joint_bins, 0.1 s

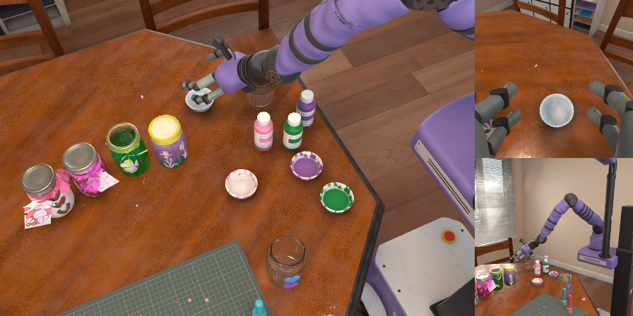R joints -73 49 -20 106 28 -22 91, 481 520 126, 66 45 -60, 56 -83 0, 84, tips 18 -50 147, 18 50 147, -18 50 147, -18 -50 147. Torso joints 537. Camera -229 702 948, 49 -17 -85, -39 -92 -4

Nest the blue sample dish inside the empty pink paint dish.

132 134 131 122 126 127 129 170 128 128 128 128 128 128 128 128 128 128 128 128 128
